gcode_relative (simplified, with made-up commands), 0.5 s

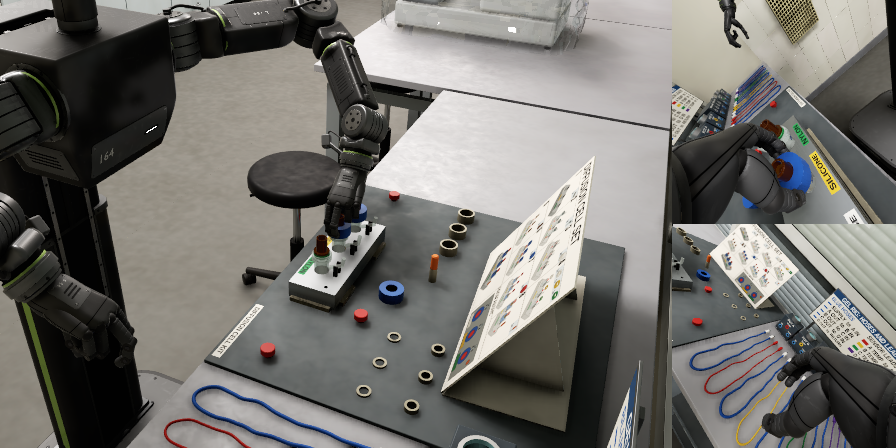R 362 -370 1026, 0 0 -100, 97 26 0, 42, tips 13 12 105, 20 66 105, 5 67 105, -8 33 55, -18 33 50. L 429 204 899, 0 2 -100, -6 100 2, 40, tips 13 -13 105, 20 -65 105, 6 -65 105, -9 -36 47, -18 -35 43. Base. Camera 858 -802 1602, -33 77 -54, 91 41 3

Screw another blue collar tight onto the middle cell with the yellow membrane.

T1 G91 G1 X0.2 Y-0.1 Z-0.1 A0.0 B0.0 C0.0 S42.2
T2 G91 G1 X0.3 Y0.3 Z-0.4 A-0.4 B-0.1 C-59.9 S25.4
M100 (base) -0.1 0.1 0.0
